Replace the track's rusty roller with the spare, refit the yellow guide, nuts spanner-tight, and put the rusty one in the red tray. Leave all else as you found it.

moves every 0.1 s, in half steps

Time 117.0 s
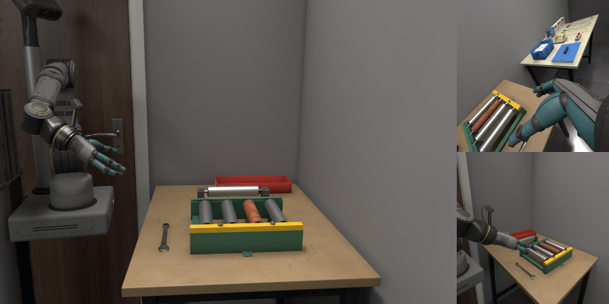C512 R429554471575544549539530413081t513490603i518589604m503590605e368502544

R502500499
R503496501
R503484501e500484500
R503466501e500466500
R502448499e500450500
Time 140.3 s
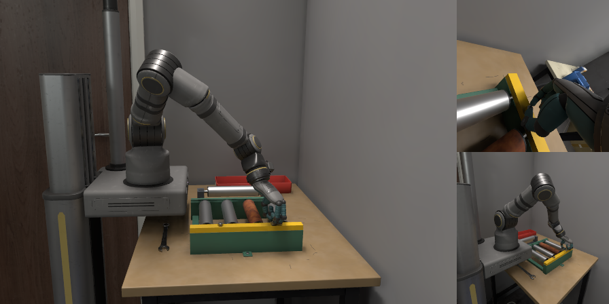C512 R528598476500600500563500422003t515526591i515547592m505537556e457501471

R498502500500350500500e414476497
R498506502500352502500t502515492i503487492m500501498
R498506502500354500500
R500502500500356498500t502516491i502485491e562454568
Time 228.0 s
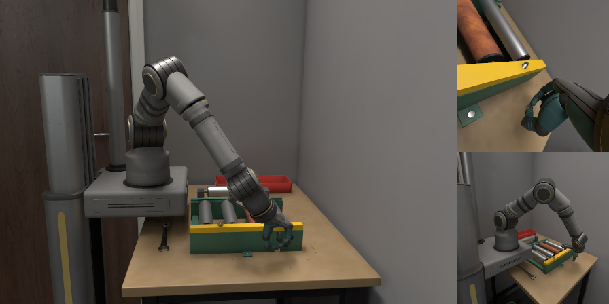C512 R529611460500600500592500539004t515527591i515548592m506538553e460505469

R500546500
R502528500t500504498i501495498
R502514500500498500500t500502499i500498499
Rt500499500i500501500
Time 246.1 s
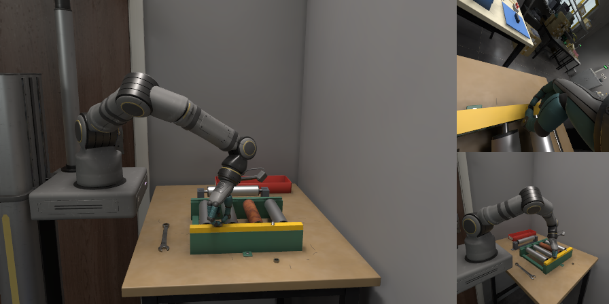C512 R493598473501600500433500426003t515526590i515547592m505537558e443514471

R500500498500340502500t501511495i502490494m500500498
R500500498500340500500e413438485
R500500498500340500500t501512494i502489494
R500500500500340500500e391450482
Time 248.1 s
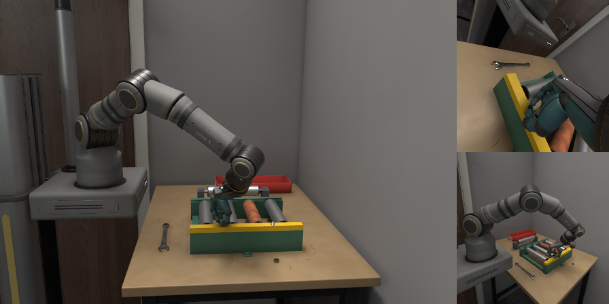C512 R493598474500600500450500586004t514526591i515547592m505538553e444512473

Rt500499500i500501500
R502502498500480500500t500498500
R502502498500502500500t500497500i500502500
R504502499500526500500t500497500i500503500
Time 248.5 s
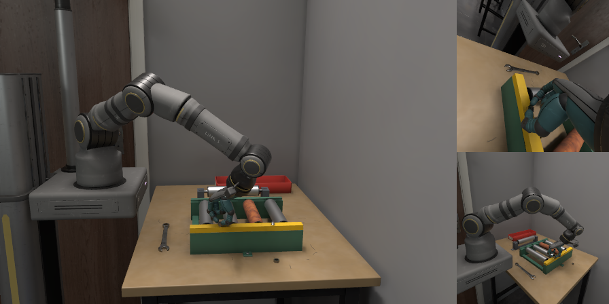C512 R493598474500600500430500571006t514525591i515548592m505538553e447514475

R504500501500550500500t500495500i499508500m500500501
R504500501500586498500t500494500i499512499m500499505
R502500498500616498500t500497500i499508500m500500505
R502498498500638498500i499503500m500500505
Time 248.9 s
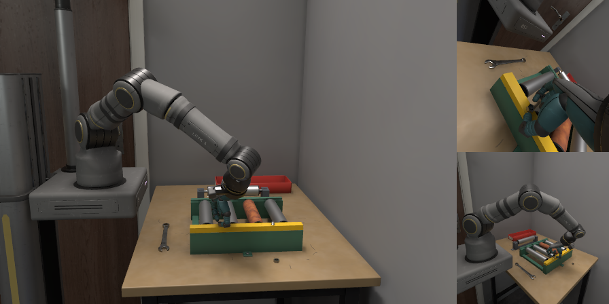C512 R493598474500600499470501595016t514519591i514559592m505537558e442511472

R503498496502646500500t500501500m500500505
R503498496502650500500
R501498496502650500500
R501498496500650498500
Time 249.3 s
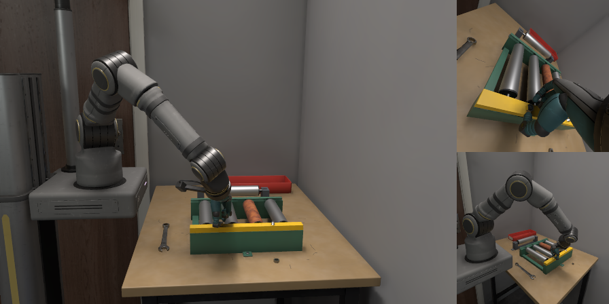C512 R494598474500600500549500587015t514520591i514558592m505537562e431501471

R501498496500650498500
R499500496500650498500
R497502496500650500500
R492506497499648504500
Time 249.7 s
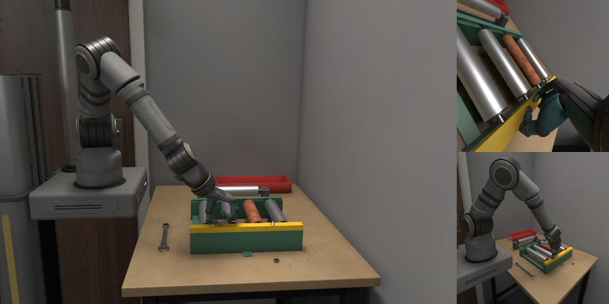C512 R495598474502600500595498532015t514520591i514558592m505537562e420493475

R488504496501648504500
R491498495500648502500e465560431
R495492493498650500500e516552456
R501492496496650497500e565538484
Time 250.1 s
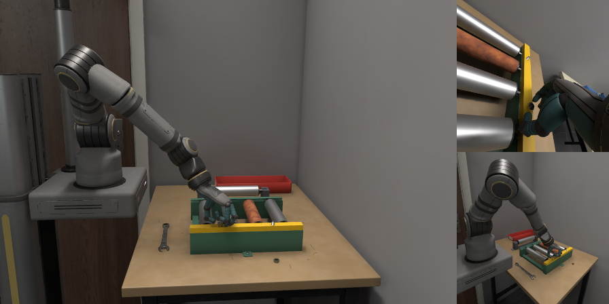C512 R493598473499600501583501444015t514520591i514558592m505537562e413499465

R500496498496650499500e594534502
R500498500496650499500
R500500502498648502500e611544519
R499500504498648502500
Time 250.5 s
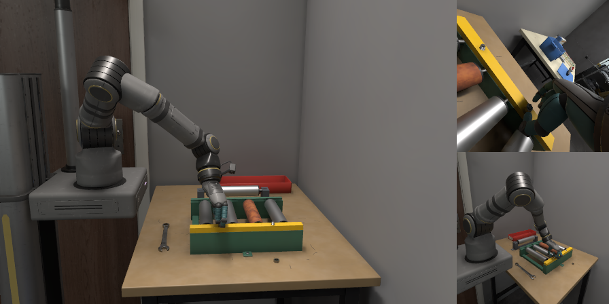C512 R492598473501600501515501401015t514520591i514558592m505537562e427505466

R499500504498648502500e594558519
R501500504498650502500
R501500504498650502500
R501500504500648502500e555562511
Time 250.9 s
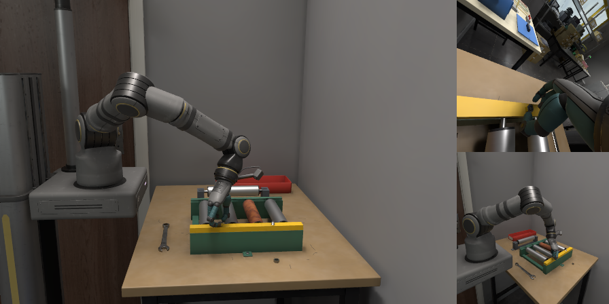C512 R492598474501600500437501422015t514520591i514558592m505537562e441514469

R501500504500648502500
R502500502500648502500
R502500502500648502500
R504498503500648500500
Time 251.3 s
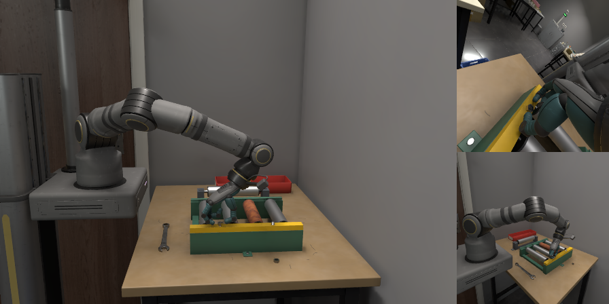C512 R493598474500600500400500493015t514520591i514558592m505537562e446523469

R502498500500648500500e480532469
R502498500500650500500
R502500498502642502500
R502498498502604502500
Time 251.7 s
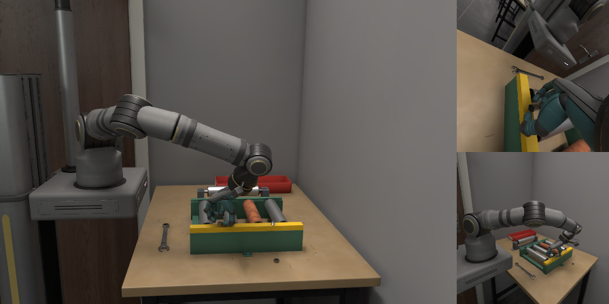C512 R493598474500600500425500567015t514520591i514558592m505537562e442526464

hold
R502498500500524500500
hold
hold
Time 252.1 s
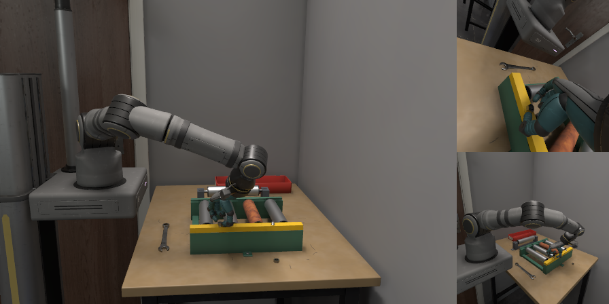C512 R493598474500600500438500579015t514520591i514558592m505537562e438526462

hold
R500500502500492500500t501505500i501495500
R500500502500486500500
R500500502500486500500i501494500
R500500500500488500500i500494500
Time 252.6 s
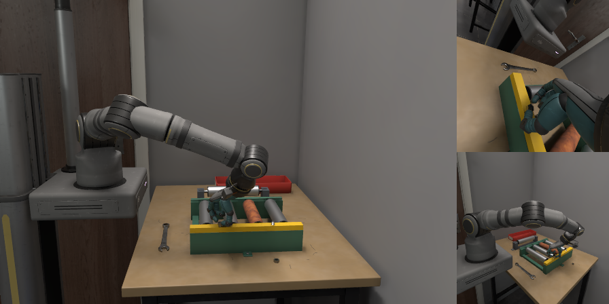C512 R493598474500600500435500576009t515524591i515555592m505537562e439526462

Rt500501500i501495500
R500500500500494500500t500502500i501494500
Rt500502500i501494500
R500500500500496500500t500503500i500499500
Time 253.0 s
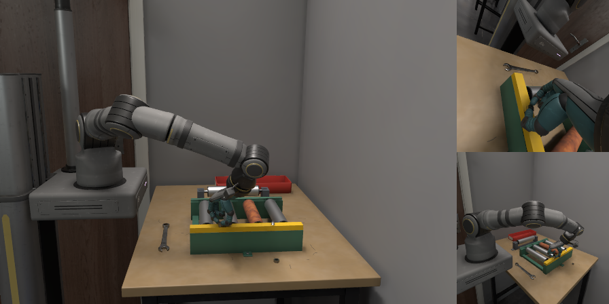C512 R493598474500600500432500573004t515526591i516548593m505537562e440526462

R500500498500496500500t500501499i500496498
R500500498500492500500t501508495i502490493m500500498
R500500500500474500500t501514491i503485489m500500497
R500500500500450500500t502516491i503483488
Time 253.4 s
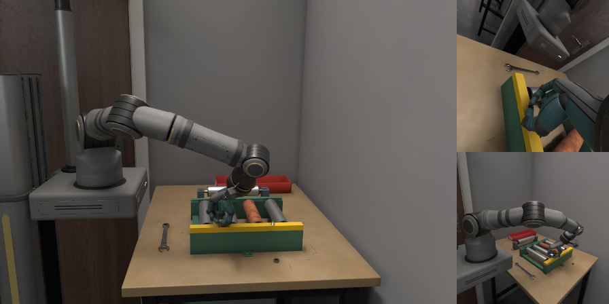C512 R493598474500600500428500569003t515527590i517548592m505537560e440526463

R498500498500412500500t502517491i502482488m500500497
R498500500500380500500
R498500500500356500500m500500497
R498500500500346502500e517474524
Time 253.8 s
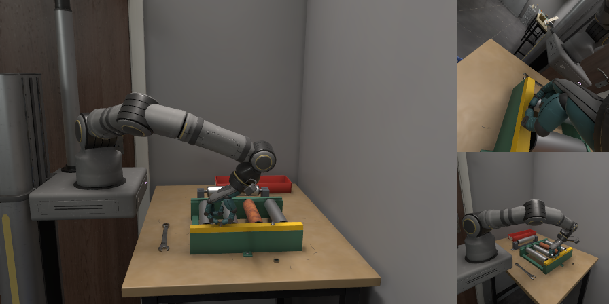C512 R493598474501600500402501521003t515527591i515548593m505537557e445525467

R498500500500342502500
R500500498500340502500m500500498
R500500498500340500500
R498500498500340500500e454440494
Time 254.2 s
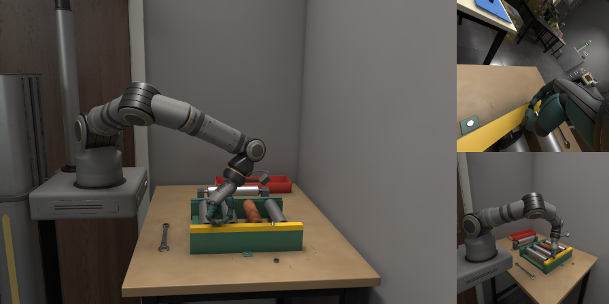C512 R493598474501600500421501439003t515527591i515548593m505537555e444518469

R498500498500340500500t502518490m500501498
R498500498498342502500e424440482
R500500498498342502500
R500500498498342502500e398448478
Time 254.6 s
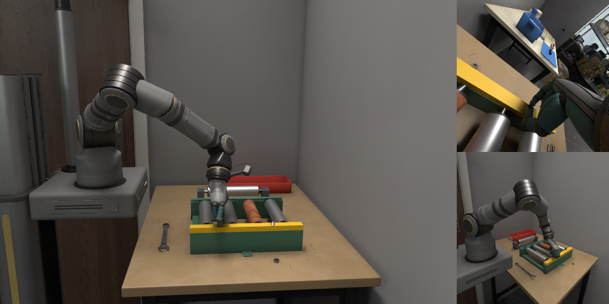C512 R493598473501600500496500400004t515526591i515547593m505538553e434508467

R500502500500342502500
R498502500500340502500e383462483
R498502500500340502500
R498502500500344500500e413470503
